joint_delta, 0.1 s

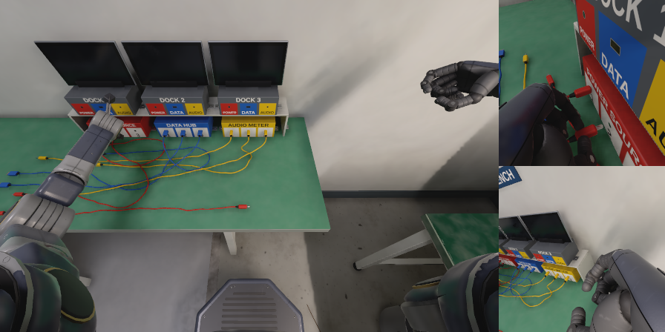R joints 78 88 -71 61 140 -87 -3, 480 -383 1143, -16 81 -56, 98 20 0, 11, tips 17 29 107, 18 66 108, 6 43 74, -10 40 66, -22 39 60. L joints 47 61 -70 47 15 -60 110, 659 526 830, 48 -1 -88, -1 -100 0, 1, tips 19 -35 106, 19 -57 108, 7 -45 63, -10 -43 56, -22 -42 51. Torso joints 560. Base. Head 0 54. Camera 107 0 1411, 59 0 -81, 0 -100 0

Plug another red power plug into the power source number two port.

R500500500500500500500501t500500500i500499500m500500500r500500500l500500500 L499503501492512514474499t501488494i502511493m500500500r500500500l500500500 B500500500 E499499
